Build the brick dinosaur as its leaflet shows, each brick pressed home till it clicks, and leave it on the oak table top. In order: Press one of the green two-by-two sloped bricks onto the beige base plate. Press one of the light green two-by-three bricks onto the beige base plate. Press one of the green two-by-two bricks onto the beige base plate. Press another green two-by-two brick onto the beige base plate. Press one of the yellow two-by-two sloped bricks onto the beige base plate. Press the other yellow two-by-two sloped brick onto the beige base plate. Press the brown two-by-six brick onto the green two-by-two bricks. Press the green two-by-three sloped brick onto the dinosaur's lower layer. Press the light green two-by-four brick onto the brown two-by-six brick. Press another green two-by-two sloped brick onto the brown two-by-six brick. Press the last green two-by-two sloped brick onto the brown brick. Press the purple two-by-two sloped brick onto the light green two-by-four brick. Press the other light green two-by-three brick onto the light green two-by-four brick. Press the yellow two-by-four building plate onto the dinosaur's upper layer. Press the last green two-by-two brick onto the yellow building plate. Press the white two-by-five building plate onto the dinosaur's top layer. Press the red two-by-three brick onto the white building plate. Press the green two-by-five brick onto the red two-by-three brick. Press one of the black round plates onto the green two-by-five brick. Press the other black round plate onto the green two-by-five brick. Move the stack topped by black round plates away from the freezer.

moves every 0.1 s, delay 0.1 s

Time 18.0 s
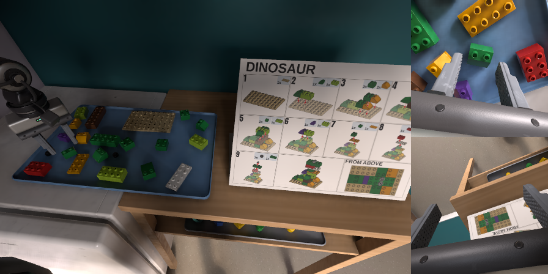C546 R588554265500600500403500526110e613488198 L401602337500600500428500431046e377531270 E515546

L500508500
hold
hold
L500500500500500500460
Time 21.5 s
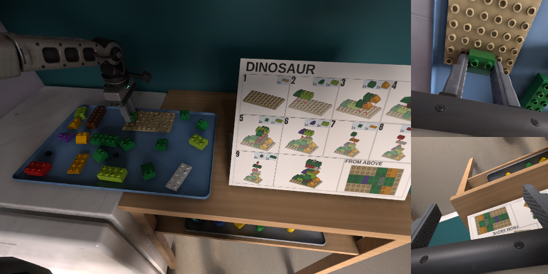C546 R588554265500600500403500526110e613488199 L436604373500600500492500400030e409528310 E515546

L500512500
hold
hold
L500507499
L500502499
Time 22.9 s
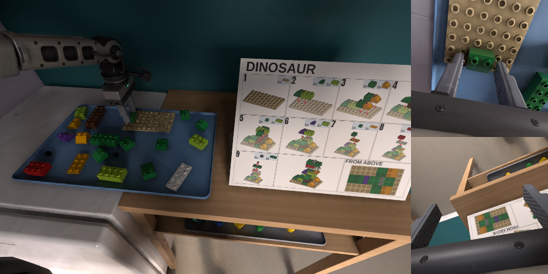C546 R588553265500600500403500526110e613488198 L436602373500600500492500400045e409527310 E515546

L520482490500474500500
L529488487500464500500
L533493485500459500500
L534496484500457500500
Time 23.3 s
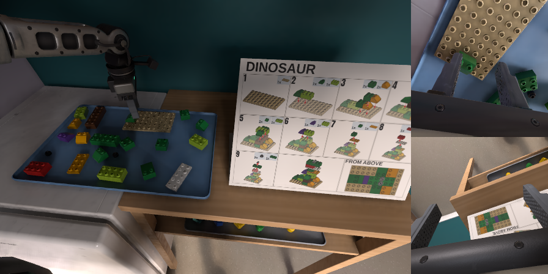C546 R588553265500600500403500526110e613488198 L446595369500600500533500405045e409521309 E515546

L534496484500456500500
L533496484500456500500
L534495485500456499500e514488505
L534495485500456499500e515488505
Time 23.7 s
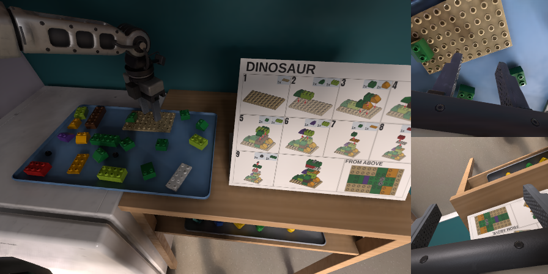C546 R588553265500600500403500526110e613488198 L462593361500600500587500450045e414517312 E515546

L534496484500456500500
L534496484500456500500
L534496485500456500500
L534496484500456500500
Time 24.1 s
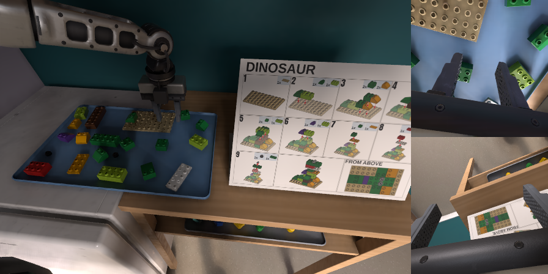C546 R588554265500600500403500526110e613488198 L475592355500600500600500504045e420514313 E515546

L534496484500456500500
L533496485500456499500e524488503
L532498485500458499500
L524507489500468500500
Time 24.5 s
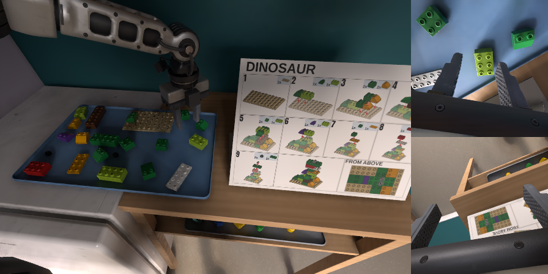C546 R588553265500600500403500526110e613488198 L491590348500600500572500569045e432508316 E515546

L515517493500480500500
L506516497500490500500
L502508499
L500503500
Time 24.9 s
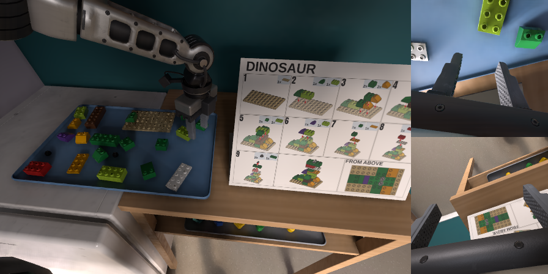C546 R588553265500600500403500526110e613488198 L495595346500600500558500581045e436509317 E515546

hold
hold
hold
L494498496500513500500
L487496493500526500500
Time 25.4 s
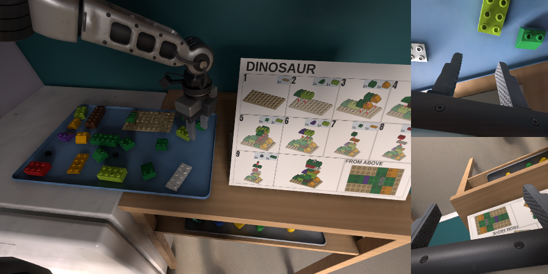C546 R588553265500600500403500526110e613488198 L495595346500600500558500581045e436510317 E515546

L483494492500535500500
L483494494500539500500
L485494498500541500500
L488494503500542500500
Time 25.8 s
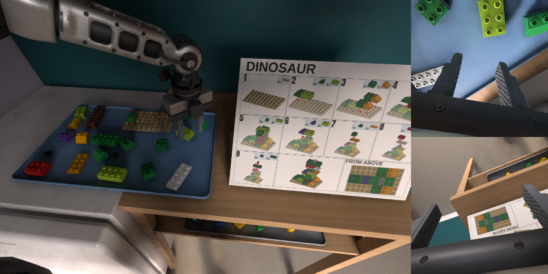C546 R588553265500600500403500526110e613488198 L489593343500600500589500546045e429510315 E515546

L491494507499542500500e491502498
L494494512499542500500e497502500
L497494517500542500500
L499497519500540500500
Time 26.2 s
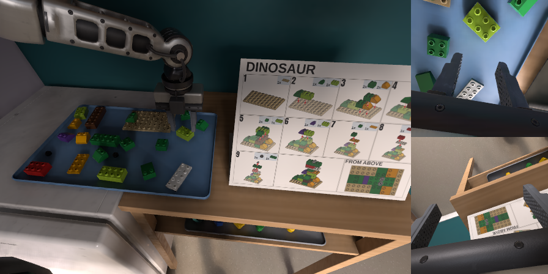C546 R588554265500600500403500526110e613488198 L484590347500600500598500478045e425512315 E515546

L500507515500530500500
L501516510500518500500
L501515505501508500500
L500508502501503500500
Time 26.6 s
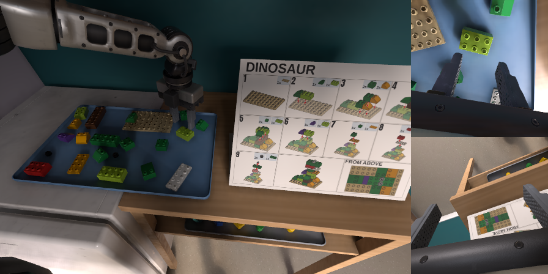C546 R588554265500600500403500526110e613488198 L484594352500600499583499444045e427516316 E515546

hold
L500501499
hold
hold
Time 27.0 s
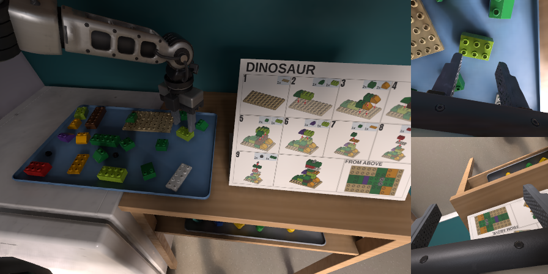C546 R588554265500600500403500526110e613488198 L484595352500600500582500443045e427517316 E515546

L500501501500512500500
L500503502500526500500
L500504502500535500500
L499504502500540500500
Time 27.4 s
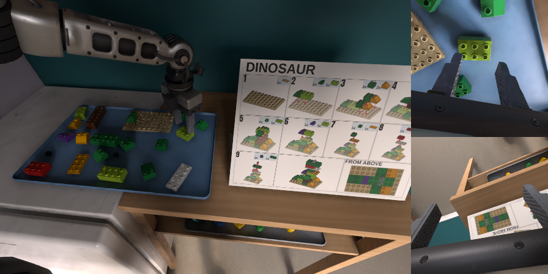C546 R588554265500600500403500526110e613488198 L484596353500600500560500420045e426518317 E515546

L499505502500542500500e501504501
L500505503500543500500e502503501
L500504503500543500500
L500504502500543500500
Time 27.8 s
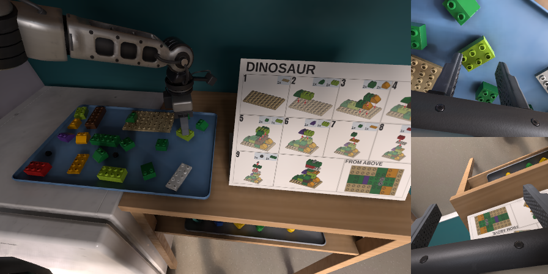C546 R588554265500600500403500526110e613488198 L484598354500600500509500400045e427520317 E515546

L499505502500542500500
L499507502500540500500
L500513502500529500500
L500519501500517500500
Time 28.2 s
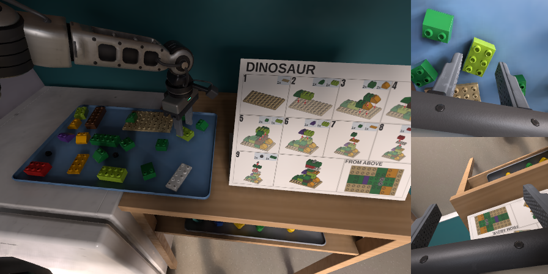C546 R588554265500600500403500526110e613488198 L484602355500600500449500414045e427524318 E515546

L500515500
L500508500500502500460
L500502500500500500460
L500501500500500500460
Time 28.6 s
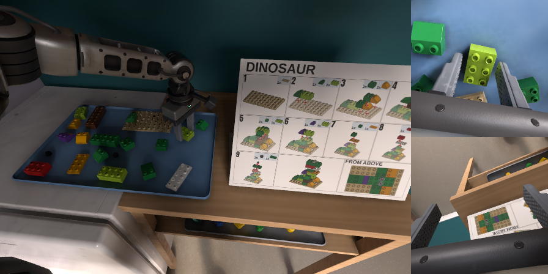C546 R588554265500600500403500526110e613488198 L484606355500600500443500418031e428526318 E515546

L500500500500499500490
L500500500500499500490
L500500500500500500490
hold
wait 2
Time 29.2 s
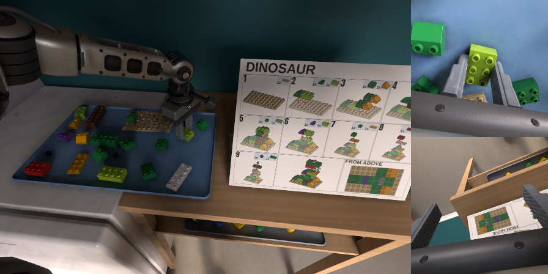C546 R588554265500600500403500526110e613488198 L484606355500600500444500417030e428526318 E515546

hold
L500493500
L497486502500499500500
L483480508500493500500
L466478515500486500500e479489492
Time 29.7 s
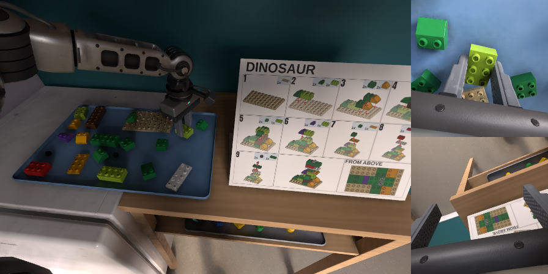C546 R588554265500600500403500526110e613488198 L481601356500600500447500415030e425524317 E515546

L452481522500481500500e475491490
L444484526500478500500e476494490
L442487527500477500500
L446489525500478501500
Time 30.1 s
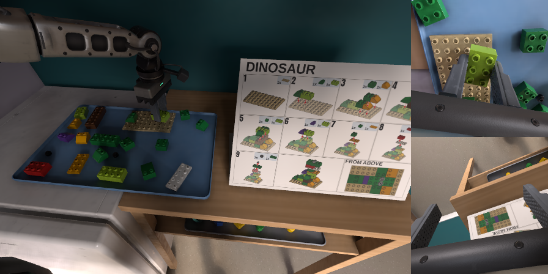C546 R588554265500600500403500526110e613488198 L462594365501600500472500404030e417521314 E515546

L460501519500484501500
L477513511500491501500
L490515505500496500500
L497509501
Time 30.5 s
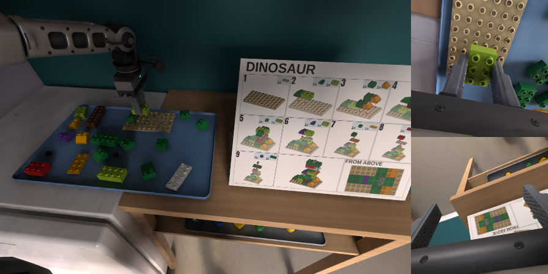C546 R588554265500600500403500526110e613488198 L447596372500600499492499400030e412523312 E515546

L500503500
hold
hold
L501504500
L502507500501501501500
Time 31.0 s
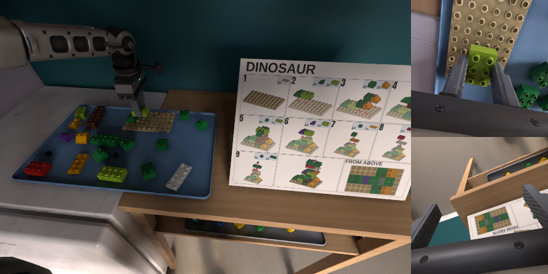C546 R588554265500600500403500526110e613488198 L447597372500600499492499400030e412524312 E515546

L501509500
L500509500
L499509500
L499508500
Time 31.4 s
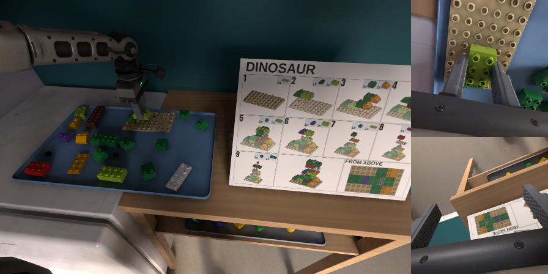C546 R588554265500600500403500526110e613488198 L447601372499600500491500400030e413526312 E515546

L500507500
L500505500
L500507500
L500511500
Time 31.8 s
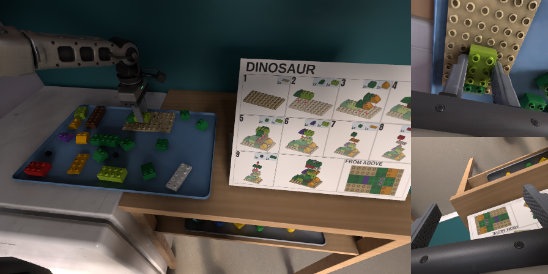C546 R588554265500600500403500526110e613488198 L447603372500600500491500400030e413527313 E515546

L500515500
L500518500
hold
hold
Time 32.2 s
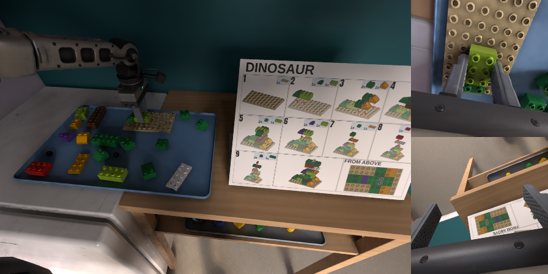C545 R588554266500600500403500526110e613488199 L447604373500600501491501400030e413527314 E515546

L500512500
L500507500
L500506500
hold
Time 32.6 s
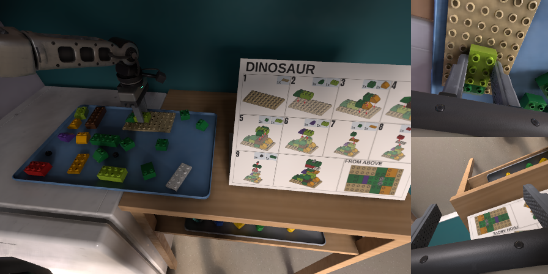C546 R588554265500600500403500526110e613488199 L447603372500600500491500400030e413527313 E515546

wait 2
L500501500
L500497500
hold
L500498501
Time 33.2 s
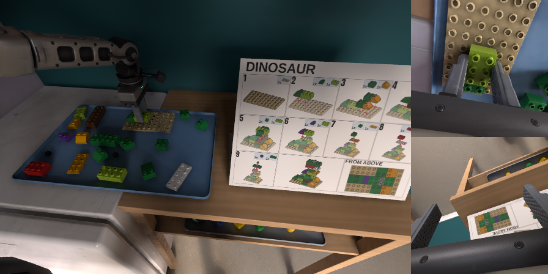C546 R588554265500600500403500526110e613488198 L447603372499600500491500400030e413527312 E515546

L499502501
L500505500
L500508500
L500510500
